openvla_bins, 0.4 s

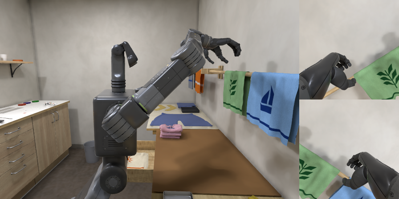R 414 -215 912, 60 79 13, 80 -58 -12, 42, tips 15 18 124, 21 75 125, 4 76 126, -12 76 121, -28 77 109. L 433 -261 1164, 59 80 10, -80 58 16, 42, tips 15 -18 124, 21 -75 125, 4 -76 125, -13 -76 122, -28 -78 109. Base. Camera 1390, -1 -98 -18

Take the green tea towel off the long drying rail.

127 128 128 128 128 128 112 128 128 128 128 128 128 128 128 128 128 128 128 128 128 128 127 128 128 128 128 128 111 128 128 128 128 128 128 128 128 128 128 128 128 128 128 128 143 126 129
